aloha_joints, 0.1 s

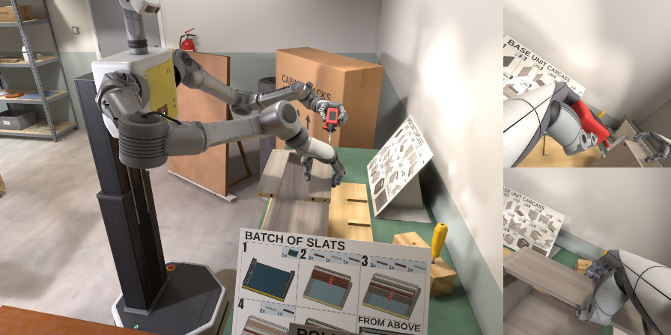R joints 65 69 -69 112 55 -54 73, 706 -252 1013, 2 22 -98, 100 -1 2, 53, tips 13 17 134, 25 86 135, 7 87 135, -11 87 131. L joints 32 42 -17 95 98 -39 40, 728 167 1044, -3 -99 -17, -100 4 -2, 35, tips 14 -25 134, 20 -77 135, 5 -76 135, -12 -64 130. Torso joints 860. Base. Camera 717 -1175 1509, -20 87 -45, 98 21 -3
[0.566, 0.737, -0.299, 1.663, 1.714, -0.673, 0.702, 0.34, 0.014, -0.025, 0.134, 0.020, -0.077, 0.135, 0.005, -0.076, 0.135, -0.012, -0.064, 0.130, 1.138, 1.212, -1.210, 1.948, 0.954, -0.934, 1.276, 0.51, 0.013, 0.017, 0.134, 0.025, 0.086, 0.135, 0.007, 0.087, 0.135, -0.011, 0.087, 0.131, 0.860, 0.000, 0.000, 0.000]

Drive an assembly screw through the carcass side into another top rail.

[0.493, 0.610, -0.198, 1.564, 1.881, -0.696, 0.523, 0.19, 0.012, -0.076, 0.110, 0.021, -0.043, 0.122, 0.006, -0.055, 0.127, -0.012, -0.070, 0.132, 1.137, 1.212, -1.210, 1.951, 0.948, -0.935, 1.281, 0.37, 0.018, 0.071, 0.112, 0.022, 0.052, 0.126, 0.006, 0.069, 0.131, -0.011, 0.079, 0.130, 0.860, 0.000, 0.000, 0.000]
